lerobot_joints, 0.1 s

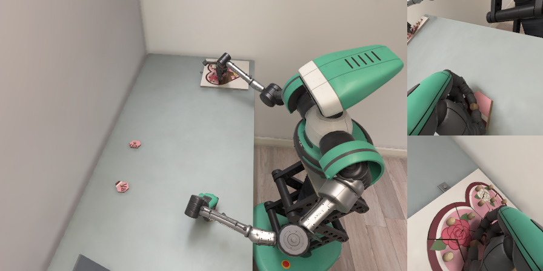R joints 17 45 43 69 -3 -81 45, 311 -799 834, -2 -3 -100, -8 -100 3, 5, tips 18 32 106, 19 59 108, 6 44 67, -10 41 59, -21 41 54. L joints 68 35 -63 75 102 -90 -88, 495 122 825, 0 -1 -100, 55 84 -1, 2, tips 18 -34 107, 18 -58 108, 6 -43 74, -10 -40 66, -21 -39 59. Torso joints 225. Base. Camera 615 791 1942, -9 -70 -70, -99 13 0
{"right_j1.pos": 16.6, "right_j2.pos": 45.3, "right_j3.pos": 43.1, "right_j4.pos": 69.0, "right_j5.pos": -2.6, "right_j6.pos": -80.6, "right_j7.pos": 44.8, "right_grip.pos": 5, "right_thumb_x.pos": 17.9, "right_thumb_y.pos": 31.7, "right_thumb_z.pos": 106.3, "right_index_x.pos": 18.8, "right_index_y.pos": 59.0, "right_index_z.pos": 107.6, "right_middle_x.pos": 6.5, "right_middle_y.pos": 44.4, "right_middle_z.pos": 66.6, "right_ring_x.pos": -9.9, "right_ring_y.pos": 41.3, "right_ring_z.pos": 59.1, "right_little_x.pos": -21.4, "right_little_y.pos": 40.9, "right_little_z.pos": 53.6, "left_j1.pos": 68.4, "left_j2.pos": 34.8, "left_j3.pos": -63.5, "left_j4.pos": 75.2, "left_j5.pos": 101.9, "left_j6.pos": -90.2, "left_j7.pos": -88.3, "left_grip.pos": 2, "left_thumb_x.pos": 17.7, "left_thumb_y.pos": -33.9, "left_thumb_z.pos": 106.7, "left_index_x.pos": 18.3, "left_index_y.pos": -58.3, "left_index_z.pos": 108.0, "left_middle_x.pos": 6.3, "left_middle_y.pos": -43.2, "left_middle_z.pos": 74.0, "left_ring_x.pos": -10.0, "left_ring_y.pos": -39.7, "left_ring_z.pos": 66.0, "left_little_x.pos": -21.2, "left_little_y.pos": -38.8, "left_little_z.pos": 59.3, "t1.pos": 224.5, "forward.pos": 0.0, "left.pos": 0.0, "turn_left.pos": 0.0}

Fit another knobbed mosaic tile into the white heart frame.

{"right_j1.pos": 15.1, "right_j2.pos": 46.5, "right_j3.pos": 43.5, "right_j4.pos": 72.2, "right_j5.pos": -0.3, "right_j6.pos": -83.2, "right_j7.pos": 43.8, "right_grip.pos": 11, "right_thumb_x.pos": 18.0, "right_thumb_y.pos": 29.3, "right_thumb_z.pos": 106.3, "right_index_x.pos": 17.8, "right_index_y.pos": 64.6, "right_index_z.pos": 107.5, "right_middle_x.pos": 6.5, "right_middle_y.pos": 43.9, "right_middle_z.pos": 69.1, "right_ring_x.pos": -9.9, "right_ring_y.pos": 41.3, "right_ring_z.pos": 60.6, "right_little_x.pos": -20.8, "right_little_y.pos": 40.5, "right_little_z.pos": 54.0, "left_j1.pos": 68.5, "left_j2.pos": 34.9, "left_j3.pos": -63.4, "left_j4.pos": 75.3, "left_j5.pos": 101.9, "left_j6.pos": -90.3, "left_j7.pos": -88.2, "left_grip.pos": 3, "left_thumb_x.pos": 17.3, "left_thumb_y.pos": -34.0, "left_thumb_z.pos": 106.5, "left_index_x.pos": 18.2, "left_index_y.pos": -57.4, "left_index_z.pos": 107.0, "left_middle_x.pos": 6.2, "left_middle_y.pos": -43.8, "left_middle_z.pos": 73.5, "left_ring_x.pos": -10.1, "left_ring_y.pos": -39.8, "left_ring_z.pos": 66.2, "left_little_x.pos": -20.9, "left_little_y.pos": -38.8, "left_little_z.pos": 59.3, "t1.pos": 223.7, "forward.pos": -0.1, "left.pos": -0.1, "turn_left.pos": 0.0}
